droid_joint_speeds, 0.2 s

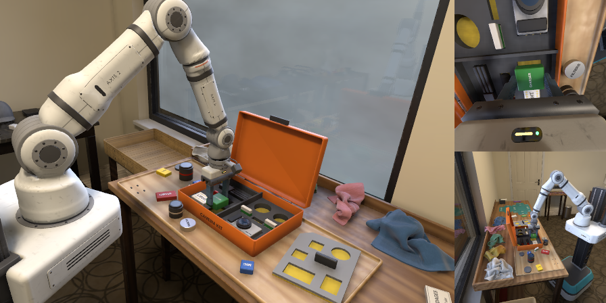R joints 32 43 115 0 22 -97, 464 -248 77, 0 0 -100, -91 41 0, 57. Torso joints 573. Camera -399 -601 645, 86 33 -39, 37 -93 5

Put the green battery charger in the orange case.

[0.01, 0.11, -0.02, 0.00, -0.09, -0.01, 0.57, 0.000]
